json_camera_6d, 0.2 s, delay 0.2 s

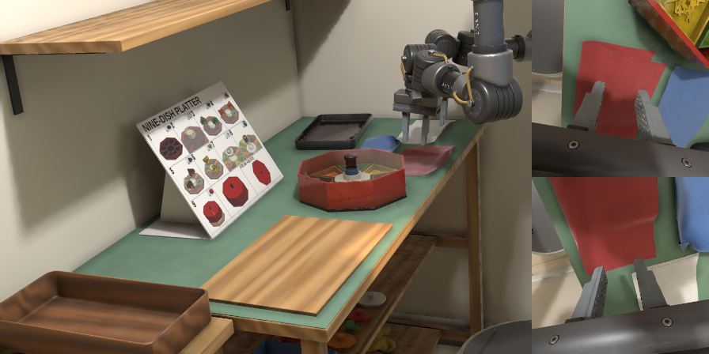R 460 -156 2263, -1 93 37, -90 -17 41, 33. L 379 -98 2113, -1 93 36, -90 -16 41, 37. Base. Camera 695, -10 -94 -31
{"right": {"position": [0.460, -0.156, 2.263], "rotation": [-0.440, 0.326, -0.837, -0.898, -0.167, 0.407], "gripper": 0.033}, "left": {"position": [0.379, -0.098, 2.113], "rotation": [-0.438, 0.325, -0.838, -0.899, -0.164, 0.406], "gripper": 0.037}, "base": [0.000, 0.000, 0.000]}

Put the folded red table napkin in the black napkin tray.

{"right": {"position": [0.495, -0.121, 2.253], "rotation": [-0.440, 0.322, -0.838, -0.896, -0.092, 0.435], "gripper": 0.029}, "left": {"position": [0.411, -0.062, 2.107], "rotation": [-0.439, 0.326, -0.837, -0.896, -0.087, 0.436], "gripper": 0.037}, "base": [0.000, 0.000, 0.000]}
